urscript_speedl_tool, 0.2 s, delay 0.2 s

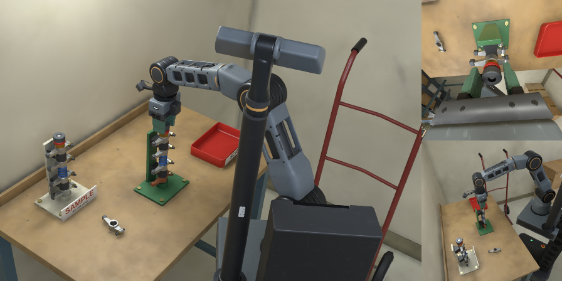R -66 950 1364, 0 100 0, 48 0 88, 44. Base. Camera 1202, 5 59 81, 100 -8 0

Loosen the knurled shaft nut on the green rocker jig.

speedl(in_tool([0.001, 0.001, -0.001, 0.00, 0.00, 0.00]), a=5)
rq_move(255)
set_base([0.000, 0.000, 0.00])
